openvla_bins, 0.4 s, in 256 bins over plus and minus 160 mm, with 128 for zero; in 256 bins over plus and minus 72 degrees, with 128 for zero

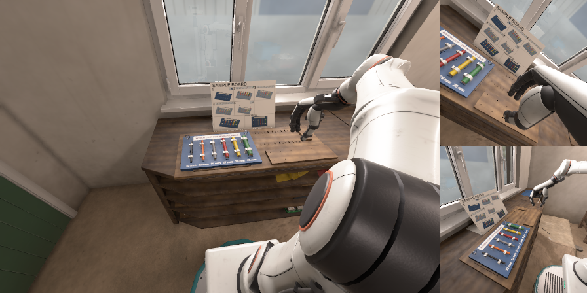R 336 -59 620, 0 75 66, -13 -66 74, 40, tips 21 36 177, 34 97 178, 9 98 178, -14 57 94, -30 56 85. Base. Head -7 42. Camera 578, 0 -74 -67

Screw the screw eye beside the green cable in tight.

done
